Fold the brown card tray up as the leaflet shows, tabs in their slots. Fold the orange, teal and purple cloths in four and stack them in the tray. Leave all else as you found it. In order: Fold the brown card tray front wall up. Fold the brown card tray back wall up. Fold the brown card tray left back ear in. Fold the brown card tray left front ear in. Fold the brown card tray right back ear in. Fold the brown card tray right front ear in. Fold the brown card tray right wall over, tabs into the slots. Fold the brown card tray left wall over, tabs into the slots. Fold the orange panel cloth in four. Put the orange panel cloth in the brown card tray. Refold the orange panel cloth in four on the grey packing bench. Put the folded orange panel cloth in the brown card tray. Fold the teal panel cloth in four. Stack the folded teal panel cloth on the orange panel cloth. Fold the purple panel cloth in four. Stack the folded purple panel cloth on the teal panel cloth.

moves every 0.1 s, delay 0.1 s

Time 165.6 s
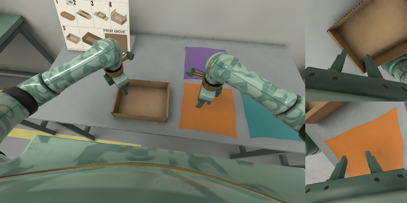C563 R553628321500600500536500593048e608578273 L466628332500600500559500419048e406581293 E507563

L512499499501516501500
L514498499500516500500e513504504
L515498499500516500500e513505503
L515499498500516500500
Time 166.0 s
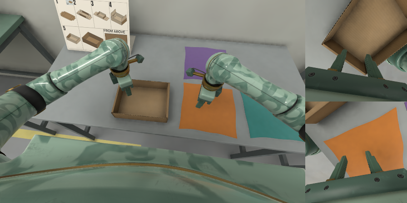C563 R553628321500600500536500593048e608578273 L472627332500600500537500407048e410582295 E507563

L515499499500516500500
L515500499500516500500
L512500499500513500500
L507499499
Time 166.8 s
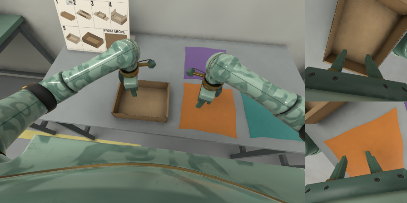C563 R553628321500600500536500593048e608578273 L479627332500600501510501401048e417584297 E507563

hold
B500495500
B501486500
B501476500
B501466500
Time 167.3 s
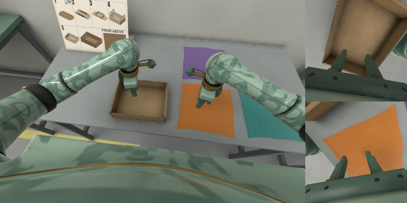C563 R554628321500600500536500593048e607578273 L480627332500600501510501401048e417584297 E507563

B501458500
B502452500
B502448500
B502446500
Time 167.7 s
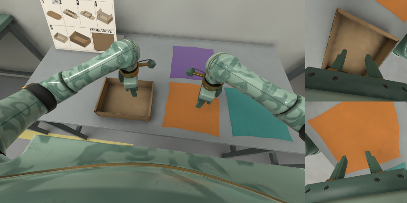C563 R554628321500600500536500593048e605578273 L480627332500600501510501401048e415584297 E507563

B502447500
B502450500
B501455500
B501462500
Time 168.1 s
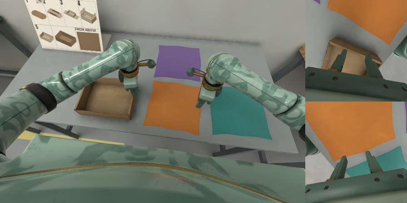C563 R553628321500600500536500593048e605578273 L479627332499600501510501401048e414584297 E507563

B501471500
B501482500
B501492500
hold
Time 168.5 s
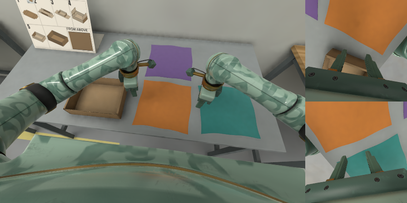C563 R553629321500600500536500593048e607578273 L479627332499600501510501401048e416584297 E507563

hold
hold
hold
R494504502500497500503 L505505500500504500503
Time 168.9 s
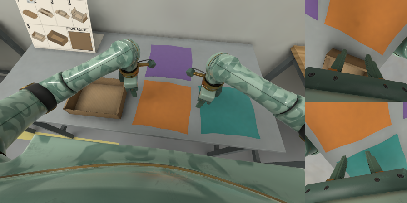C563 R553628321500600500536500593048e608578273 L479627332500600501510501401048e417584297 E507563

R487509504500494500504 L510510500500507500504
R485511503500493500500 L511512500500508500500
R487511503501494500500 L511512499500509500500
R489512503501494501500 L509514499500509500500
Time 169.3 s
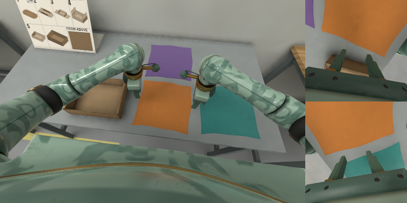C563 R549632323500600500528500596052e604581275 L483632332500600500500500400052e421586297 E507563

R490513503500493501500 L508514500500509500503
R492514502500493500503 L506514500500508500500
R494514501501494500500 L505515499500508500500
R497514500501496500500 L503517499
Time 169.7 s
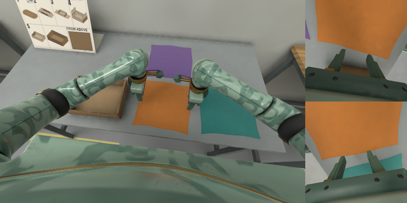C563 R545639324500600500518500598055e599584275 L487638332499600499487499401055e425589295 E507563

R498515499 L502517500
R499516499 L501518500501500499500
R499517500 L501519499
R499518500 L501519499
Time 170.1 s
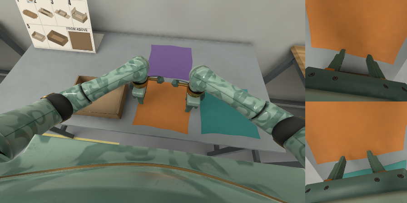C563 R544646324500600500516500599055e597587274 L487646332500600500484500401055e427591293 E507563

R499517499 L501519500
R500510499 L500512500
hold
R500500500
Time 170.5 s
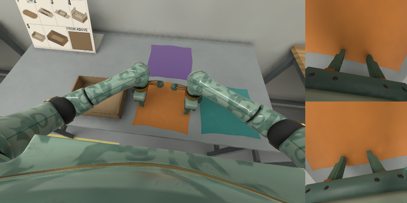C563 R544651324500600500516500599055e595589272 L488653332500600500484500401055e428593291 E507563

hold
hold
R500500499 L500501499
R500502499 L500502498
R500503500 L500502498
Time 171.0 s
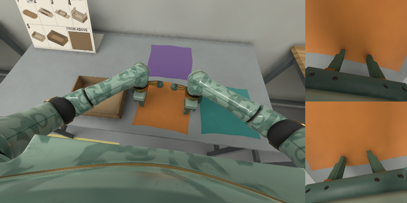C563 R544652324500600500516500599056e595589272 L488653331500600500484500401055e428593291 E507563

R500503499 L500503499
R500503499 L500503500
L500503500
hold
R500502499499500500493 L500503500500500500493
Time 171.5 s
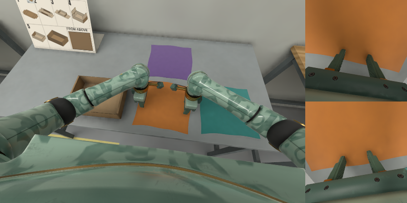C563 R544652325500600501516499599055e595589273 L488654331500600500484500401055e428594291 E507563

hold
L500502500
hold
R500503499499500501494 L500502500501500500494
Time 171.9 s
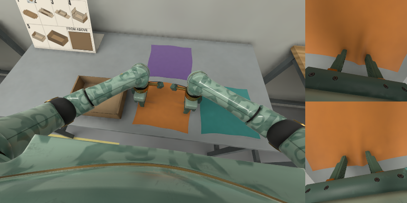C563 R544652324500600501516499599048e594589273 L488654331500600500484500401049e428594291 E507563

hold
R500502499499500500493 L500502500500500500493
hold
R500503499499500500494 L499502500500500500494
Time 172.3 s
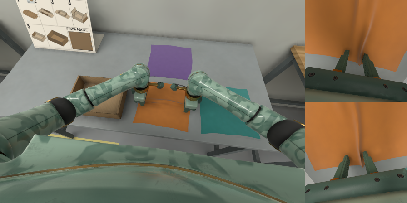C563 R544652325500600501516499599036e595589273 L488654331500600500484500401036e429594291 E507563

hold
R500502499499500500494 L500502500501500500493
hold
R500503499500500500494 L499502500500500500494
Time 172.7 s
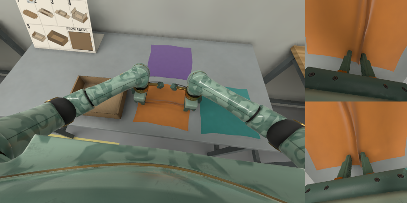C563 R543652325500600501516499599024e594589273 L488654331500600500484500401024e428594291 E507563

hold
R500502499499500500493 L500503500500500500493
hold
R500503499499500500496 L500502500500500500495
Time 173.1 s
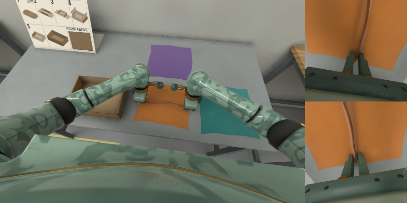C563 R543652325500600501516499599012e594589273 L488654331500600500484500401013e429594291 E507563

hold
R501502499500500500495
hold
R500503500
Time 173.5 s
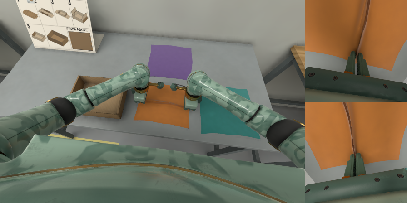C563 R543652324500600500516500599003e594589273 L488654331500600500484500401007e429594291 E507563

hold
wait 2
R501502499
L499503500
hold
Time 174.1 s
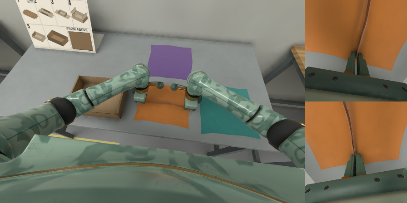C563 R543652324500600500516500599003e594589273 L488654331500600500484500401007e429594291 E507563

R500503500 L499502500
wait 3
L500503501
R501502499
hold
R500503500 L499502500
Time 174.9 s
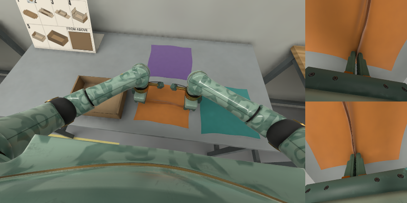C563 R544652324500600500516500599003e594589273 L488654331500600500484500401006e429594291 E507563

hold
hold
hold
R500502500 L499503500
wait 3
L499502500
R500503500
L499503500500500500495
hold
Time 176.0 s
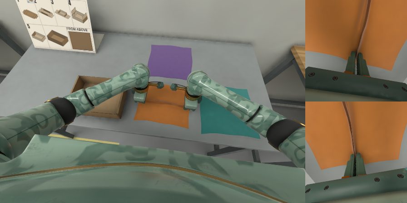C563 R543652325500600500516500599003e594589273 L488654331500600500484500401005e428594291 E507563

R500502499
L499502500
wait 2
L499500500
L499498500500500500512
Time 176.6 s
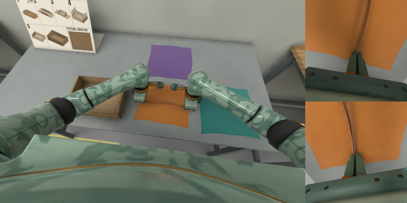C563 R543652324500600500516499599003e594589273 L488654331500600500484500401003e428594291 E507563

L500497502498500500500
L501497505497500500521
L502499506497500500500
L501501506
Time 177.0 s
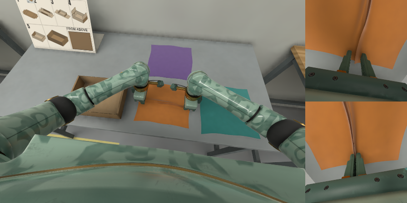C563 R543652324500600500516500599003e594589273 L488653332500600498484498401026e429593292 E507563

L500500504
hold
hold
L500500500
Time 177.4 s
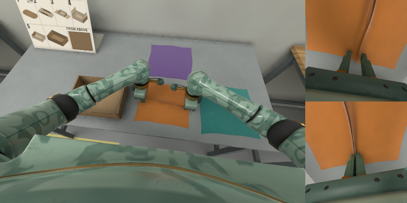C563 R543652324500600500516500599003e594589273 L488653334500600496484496401026e431592293 E507563

hold
L500502500
L500503500
L500503499
L500503499
L500504499
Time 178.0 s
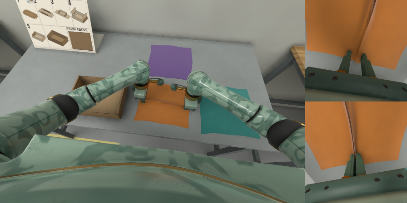C563 R543652324500600500516499599003e594589273 L488654334500600497484497401025e431592293 E507563

hold
L500503499
L500503499500500500495
hold
L500503498499500500496
L500503497
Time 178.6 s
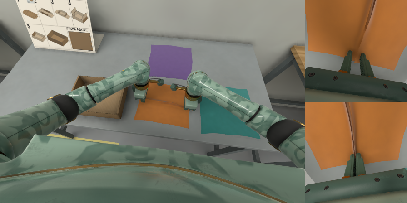C563 R543652324500600500516499599003e594589273 L488654334500600497484497401021e431592293 E507563

L499503497500500500494
L499503496
L499503497500500500497
L499503497
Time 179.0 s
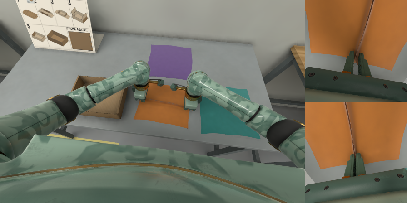C563 R543652324500600500516500599003e594589273 L488654333500600497484497401012e430593292 E507563

L499503497499500500497
L499503496
L498503496
hold
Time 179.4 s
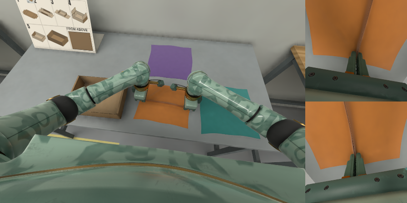C563 R543652324500600500516500599003e594589273 L488654332500600497484497401004e430593292 E507563

L498504497
hold
hold
hold
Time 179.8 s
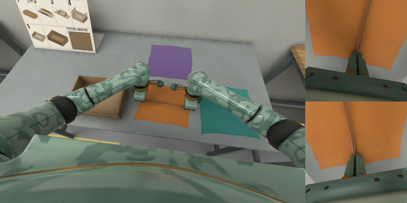C563 R543652324500600500516499599003e594589273 L488654332500600497484497401004e429593292 E507563

hold
L499503498
R500500500 L499501498
R501496500 L499498499500500500500
R501491501 L499492500501499500500
R501486502500499500500 L500485500
R501482502 L500481500
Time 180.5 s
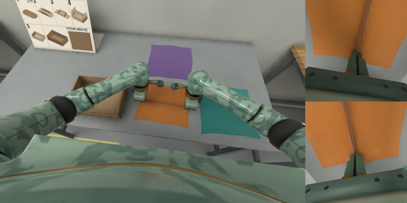C563 R543650324500600500516500599003e595589273 L488652331500600498485498401004e429593291 E507563

R501480503 L500480501501500500500
R500479503 L500479502501499500500
R500479503500499500500 L500479502501499500500
R501480503 L500480501
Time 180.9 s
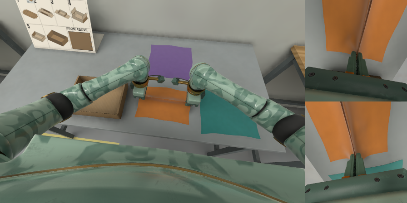C563 R544641326500600501515500599003e597585275 L488644332500600499486499401004e427590294 E507563

R501482504499499500500 L500482501
R501484504 L500484502500499500500
R501485504500499500500 L500486502
R501487505 L500486503
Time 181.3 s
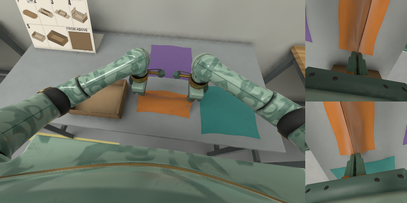C563 R544633327500600500513500599003e598582278 L488636333500600500487500401004e426588297 E507563

R501487506 L500487503500499501500
R500487506500499500500 L500487505
R501487507 L500487505
R501487507 L500487506
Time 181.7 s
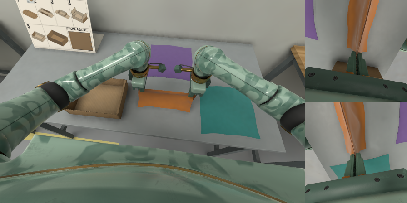C563 R544628330499600500512500599003e599578281 L488630334500600500488500401004e426584300 E507563

R501487508500499500500 L501488506500499500500
R501489508 L501488507
R501489509 L500488507500499500500e503496504
R501489509500499499500 L500489507
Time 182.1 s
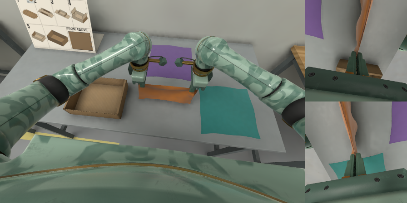C563 R545622333499600500511500599003e598575284 L489624337500600500489500401004e426581303 E507563

R501489508 L501490506
R501494505 L501494504
hold
L500499500
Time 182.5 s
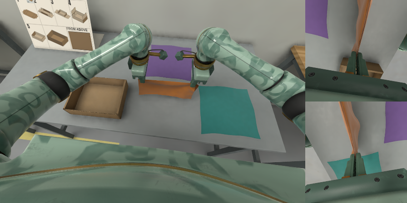C563 R545618336500600500510500599003e597572287 L489621340500600500489500401004e428579305 E507563

R500499499
hold
hold
hold
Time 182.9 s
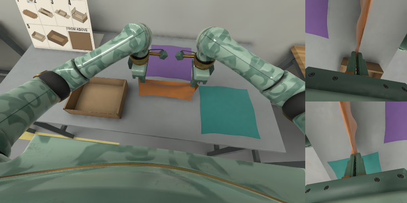C563 R545618337500600500510500599003e597572287 L489620340500600500489500401004e428579305 E507563

hold
hold
hold
hold
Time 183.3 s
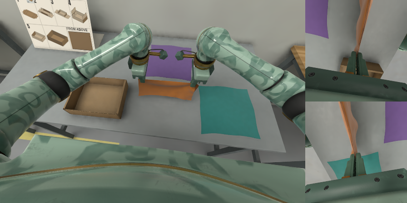C563 R545618337500600500510500599003e597572287 L489620340500600500489500401004e428579305 E507563

hold
hold
hold
hold
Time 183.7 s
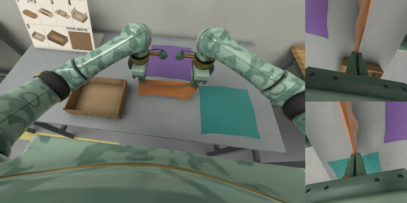C563 R545618336500600500510500599003e597572287 L489620340500600500489500401004e428579305 E507563

hold
hold
R500503499502500500500 L499503499502500500500
R499507498504500500500 L499507499504499499500
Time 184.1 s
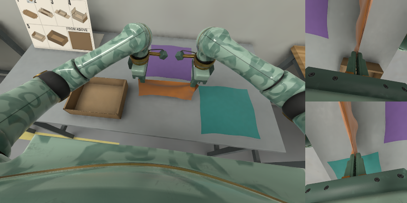C563 R545618337500600500510500599003e597572287 L489621340500600500489500401004e428579305 E507563

R499509497505500500500 L500509497505499499500
R499510496505500500500e501512490 L500510495505500500500
R499510495505500499500e501512490 L499511495504500500500
R499511493505500499500e502511489 L499511494505500499500
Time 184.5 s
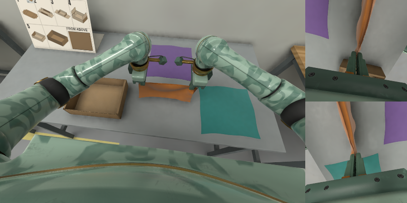C563 R544623335500600507510493599003e598576283 L489625339501600507490507401004e426583301 E507563

R499512492506500499500 L499511492507500499500
R499512490508500499500 L499512491508500499500
R499513488509500499500 L499513488509500499500
R498514486509500499500 L498514486509500499500
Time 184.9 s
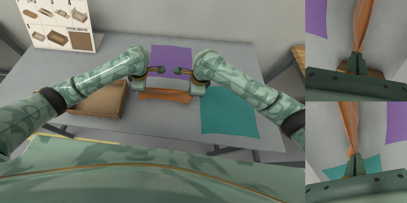C563 R544628332502598518510482598003e600581278 L488630336502598518490518402004e424587296 E507563

R498514484509500499500 L498514485509500499500
R498514483510500499500 L498514484509500499500
R499513484510499499500 L498513484509500499500
R498512486509499500500 L498512485509500499500
